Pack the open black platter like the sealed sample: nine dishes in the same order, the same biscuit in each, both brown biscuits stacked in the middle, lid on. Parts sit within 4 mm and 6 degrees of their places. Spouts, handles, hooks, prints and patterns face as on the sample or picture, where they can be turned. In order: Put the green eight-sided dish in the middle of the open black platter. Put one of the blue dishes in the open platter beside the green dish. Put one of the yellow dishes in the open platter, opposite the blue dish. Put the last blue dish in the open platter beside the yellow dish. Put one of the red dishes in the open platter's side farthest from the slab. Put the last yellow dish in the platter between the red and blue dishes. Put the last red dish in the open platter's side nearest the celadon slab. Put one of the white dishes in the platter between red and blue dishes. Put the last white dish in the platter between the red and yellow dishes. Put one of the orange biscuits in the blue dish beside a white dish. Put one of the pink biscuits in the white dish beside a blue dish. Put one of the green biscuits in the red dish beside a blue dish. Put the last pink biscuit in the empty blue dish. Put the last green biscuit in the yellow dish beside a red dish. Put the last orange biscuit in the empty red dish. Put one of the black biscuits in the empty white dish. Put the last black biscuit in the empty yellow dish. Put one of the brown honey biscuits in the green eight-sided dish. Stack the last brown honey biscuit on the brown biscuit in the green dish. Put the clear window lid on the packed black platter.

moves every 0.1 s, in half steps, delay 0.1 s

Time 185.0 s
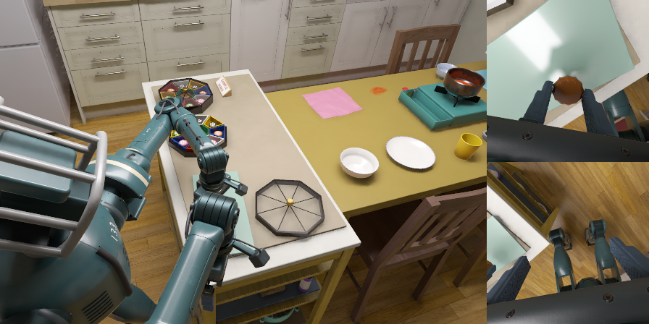C544 R498671342501600500482500402110e472629273 L490714420500600500444500417041e450672483

L474500632500506500500e347472501
L473500639500506500500
L472500640502506501500
L472500640503506499500
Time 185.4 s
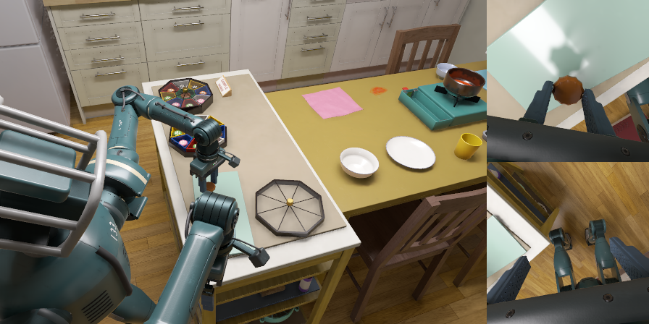C544 R497671342501600500482500402110e472629273 L484714447500600499441499419041e419665484

L474502641503506499500e435494478
L472502640502506501500e454500484
L474504641502508501500e476502490
L473508639e487504495
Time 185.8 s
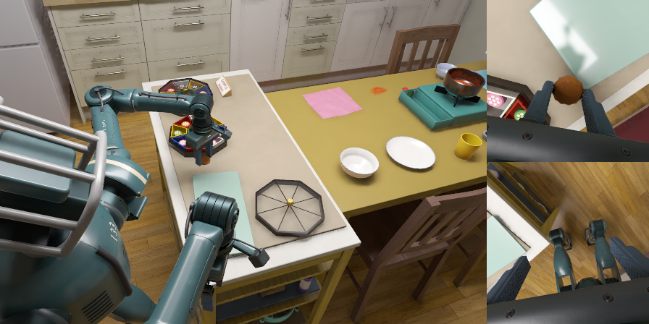C544 R497671342501600500482500402110e472629273 L477714480500600499438499422041e402664478

L474510632504506502500
L478510619504506502500
L482512603502506501500
L486510580
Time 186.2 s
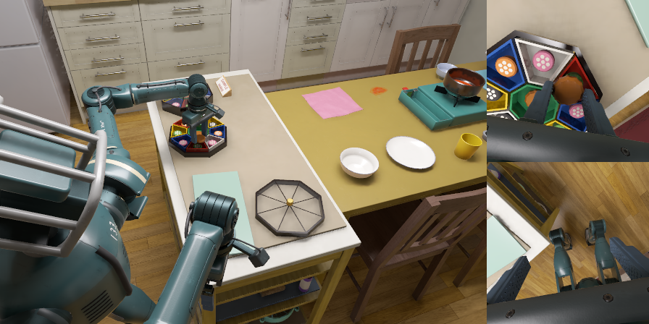C544 R497671342501600500482500402110e472629273 L472716505500600499435499424041e402664479

L493508559502502501500
L498504535
L500502518502502501500
L501502507
